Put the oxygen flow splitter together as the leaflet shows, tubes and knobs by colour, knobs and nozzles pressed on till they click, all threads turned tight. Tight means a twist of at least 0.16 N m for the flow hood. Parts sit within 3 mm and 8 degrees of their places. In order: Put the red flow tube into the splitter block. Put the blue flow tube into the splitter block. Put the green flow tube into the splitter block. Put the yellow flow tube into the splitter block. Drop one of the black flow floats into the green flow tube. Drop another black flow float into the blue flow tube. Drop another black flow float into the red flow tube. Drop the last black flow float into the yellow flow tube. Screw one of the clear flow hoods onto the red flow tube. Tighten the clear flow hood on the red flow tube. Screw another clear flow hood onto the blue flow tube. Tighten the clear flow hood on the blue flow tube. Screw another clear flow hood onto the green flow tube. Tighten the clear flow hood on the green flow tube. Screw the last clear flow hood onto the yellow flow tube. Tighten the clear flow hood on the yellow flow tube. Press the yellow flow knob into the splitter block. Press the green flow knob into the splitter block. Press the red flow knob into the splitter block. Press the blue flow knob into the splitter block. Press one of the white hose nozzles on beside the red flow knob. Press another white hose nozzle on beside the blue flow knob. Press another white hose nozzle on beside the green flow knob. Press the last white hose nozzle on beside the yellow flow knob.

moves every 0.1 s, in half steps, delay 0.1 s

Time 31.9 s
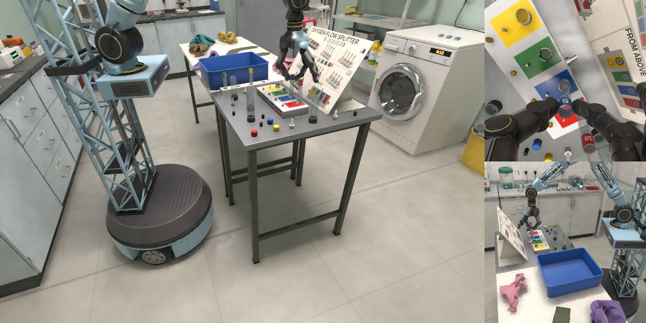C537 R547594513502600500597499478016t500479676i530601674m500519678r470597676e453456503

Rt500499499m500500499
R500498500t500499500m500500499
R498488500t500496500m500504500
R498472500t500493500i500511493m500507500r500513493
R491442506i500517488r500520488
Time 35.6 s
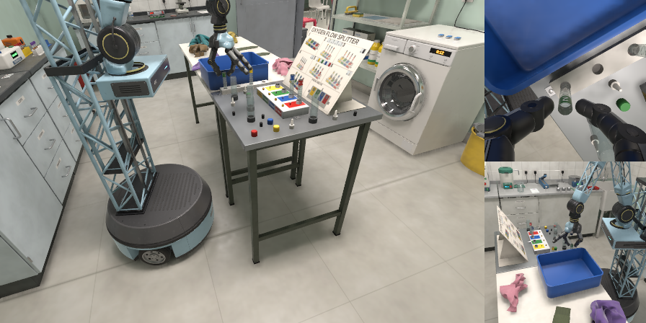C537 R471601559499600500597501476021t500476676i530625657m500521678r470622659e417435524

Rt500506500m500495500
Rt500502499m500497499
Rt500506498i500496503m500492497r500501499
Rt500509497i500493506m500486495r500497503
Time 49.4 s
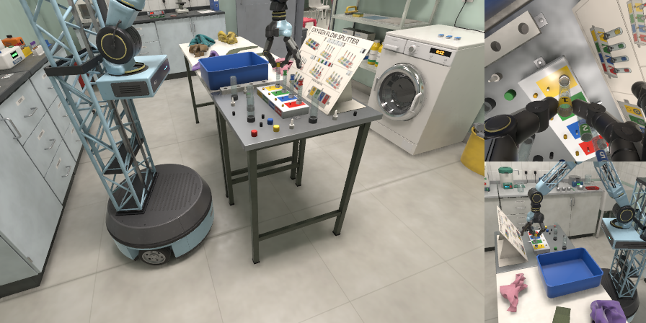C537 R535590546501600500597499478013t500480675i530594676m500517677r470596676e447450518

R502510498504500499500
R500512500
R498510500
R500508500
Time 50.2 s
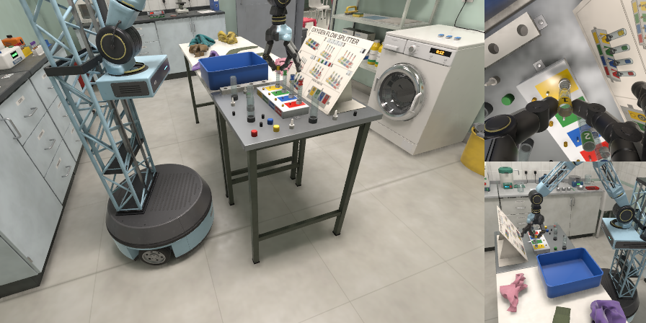C537 R535594546501600501597499478013t500480675i530594676m500517677r470596676e449452517

R500506500
R500506500
R500506500
R500500500
hold
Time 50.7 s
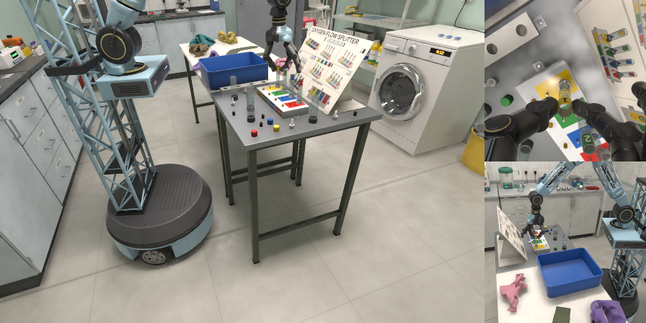C537 R535594546502600501597499478013t500480675i530594676m500517677r470596676e449452517

hold
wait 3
R500500498t500506498m500491497
R500498498t500501500m500498500
Rt500499500m500501500
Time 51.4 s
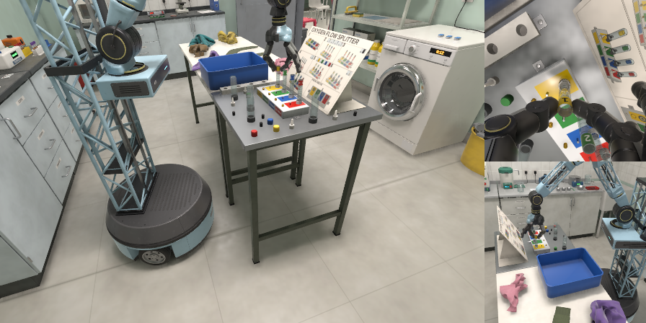C537 R535594546501600501597499478014t500480675i530594676m500517678r470596676e449452517

hold
Rt500499499m500500499
R500498500t500499500m500501500
R500486500t500496500m500504500
R498472498500502500500t500497500i500507497m500503500r500507497
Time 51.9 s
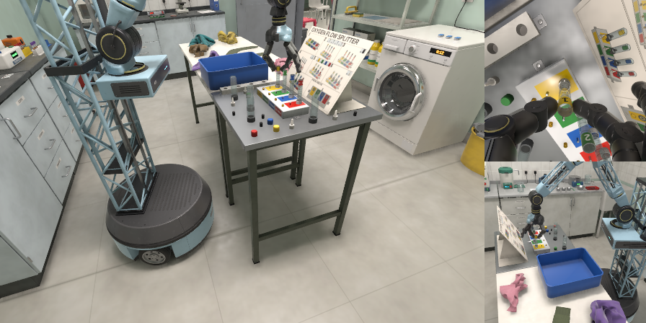C537 R535593546501600501597499478019t500478675i530594676m500520678r470596676e448451517

R488446488500510500500t500498500i500513494r500512494
R476428476500522500500i500517491r500517490
R454430455500538500500i500516490r500516490
R438448439498552498500i500515489r500516489
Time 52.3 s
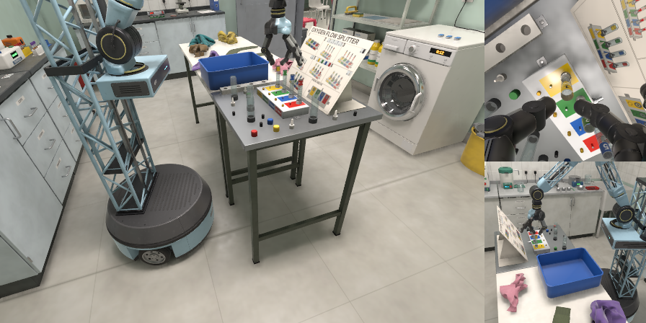C537 R531581541502600500593498463023t500476675i530611668m500522678r470612667e438445517

R428470429498560500500t500500501i500512490r500511491
R425482427498564500500i500509493r500507494
R425492425498566500500i500505496
R425498425498566500500
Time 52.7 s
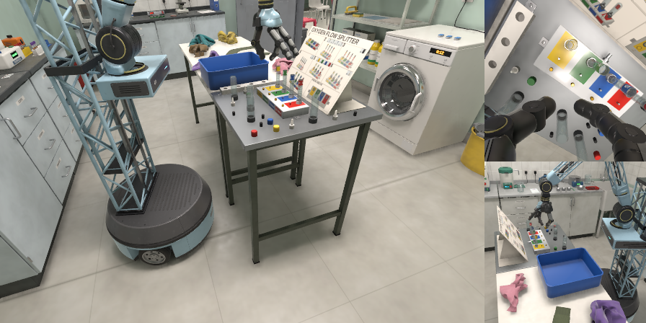C537 R516576526503600498568497427023t500475676i530625657m500522678r470623658e422437516

R423506425498564500500m500501501r500501499
R425514423496564501500i500502498
R425520425496564501500
R427528427496564501500
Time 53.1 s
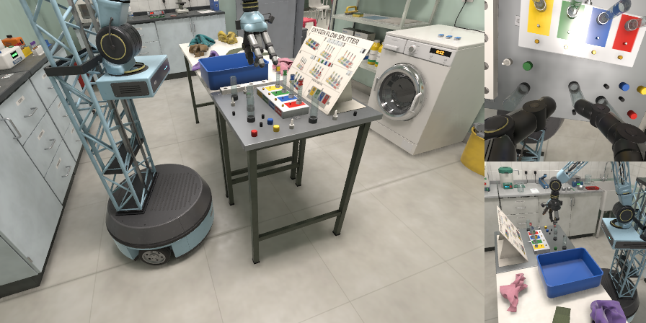C537 R502578513502600496534495406024t500475676i530622660m500523678r470624657e412433515

R432542430496560503500
R437556435496554503500
R447574446498546502500
R456588456498538500500
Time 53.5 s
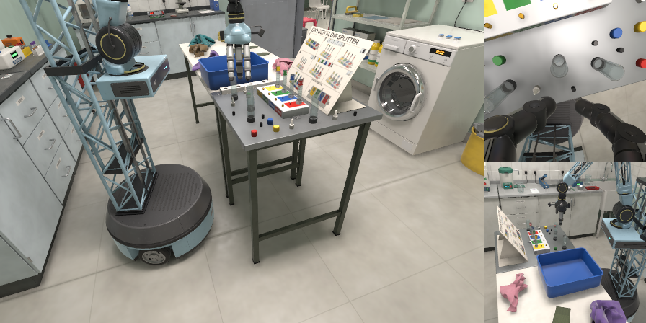C537 R489587499499600494493494400024t500475676i530622659m500523678r470624657e412433513

R471598470498526500500
R481596481498516500500
R491578491
R495556497498502500500e552524494
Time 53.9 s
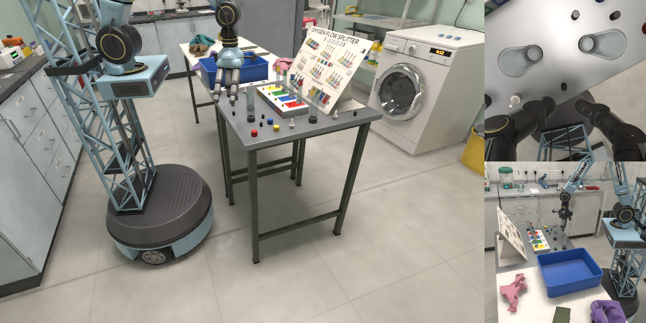C537 R483608493498600494476494403024t500475676i530622659m500523678r470624657e428439512

R498530500
R498514500
hold
R500500500
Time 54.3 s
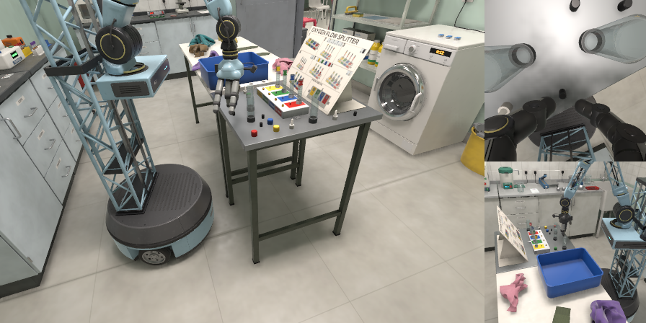C537 R483613493497600493476493403024t500475676i530622659m500523678r470624657e432441511

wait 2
R500510502
R500520502
R500532502
R500534502t500502500i500502498m500497500
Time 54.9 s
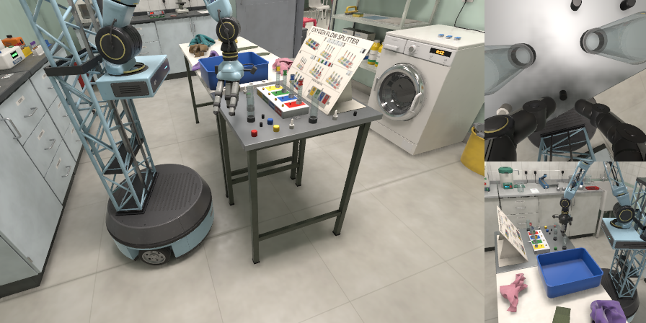C537 R483616494498600493476493403024t500475676i530622659m500523678r470624657e435443511

R500530502t500506500m500494500
R500520500
R500510500t500506500i500503497m500494500
R500504500t500501499m500498499
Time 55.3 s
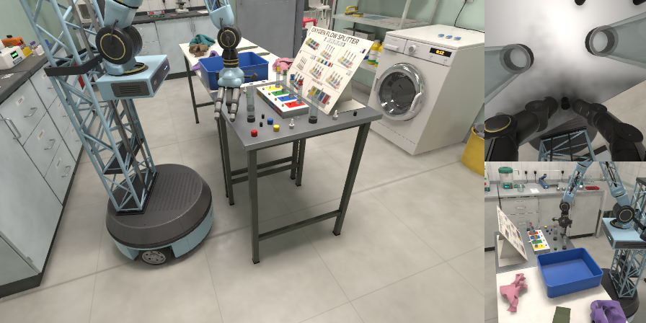C537 R483621494497600493476493403013t500481676i530621660m500517679r470624657e440446511

R500502500t500504499i500502498m500493498r500498502
Rt500507498i500499501m500489496r500493506
Rt500509497i500495504m500486495r500493506
Rt500509497i500493506m500488495r500492506
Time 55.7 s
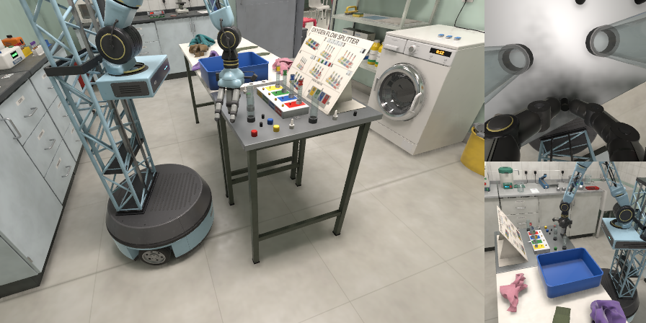C537 R483621494498600493476493403007t500483676i530619662m500514678r470619662e440446511

Ri500492506r500492506
R500494500i500493505r500492506
R500478500i500495503r500492505
R501452504i500499501m500488495r500492505
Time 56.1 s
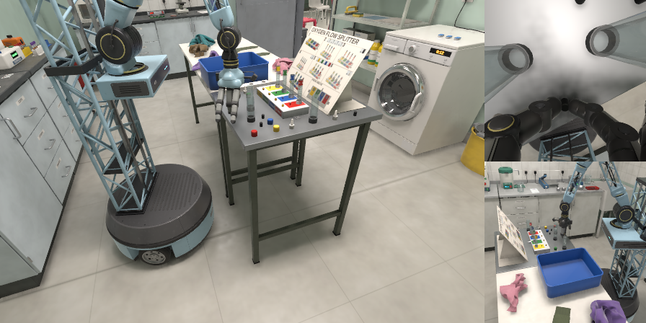C537 R483620494498600493476493403007t500483675i530608670m500514678r470611668e438445511

R503422508r500492505
R509404519i500503498r500492505
R515396532r500493504
R526402548
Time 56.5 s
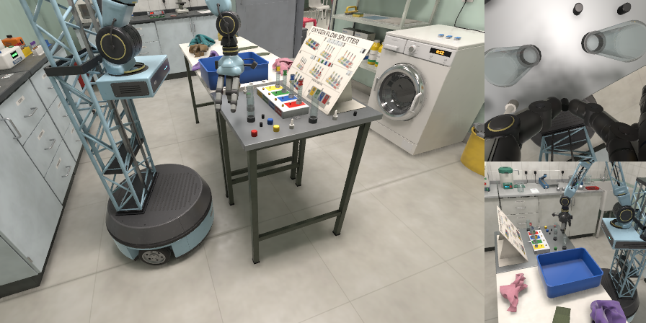C537 R484604496498600493476493403007t500483675i530606672m500514678r470602673e422437514

R538410563
R552426571
R563438575500502500500r500498501
R573450575
